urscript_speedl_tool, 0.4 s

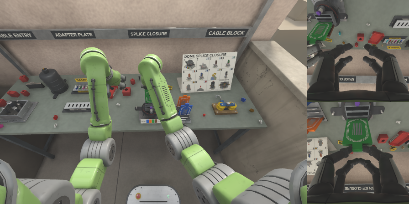R -14 524 533, -1 87 50, -100 0 -3, 17, tips 18 -17 146, 18 16 146, -18 6 146, -18 -3 146. L -188 466 474, 0 87 50, -100 0 0, 29, tips 18 23 147, 18 -22 146, -18 -22 146, -18 22 146. Base. Head 0 52. Camera 1598, 0 79 61, 100 0 0

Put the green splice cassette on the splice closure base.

speedl(in_tool([0.013, 0.001, 0.020, 0.00, 0.00, 0.00]), a=5) # right
rq_move(249) # right
set_thumb([0.000, 0.000, 0.000]) # right
set_index([0.000, 0.000, 0.000]) # right
set_middle([0.000, 0.000, 0.000]) # right
set_ring([0.000, 0.000, 0.000]) # right
speedl(in_tool([0.000, 0.000, 0.000, 0.00, 0.00, 0.00]), a=5) # left
rq_move(197) # left
set_thumb([0.000, 0.000, 0.000]) # left
set_index([0.000, 0.000, 0.000]) # left
set_middle([0.000, 0.000, 0.000]) # left
set_ring([0.000, 0.000, 0.000]) # left
set_base([0.000, 0.000, 0.000])
set_head([0.00, 0.00])
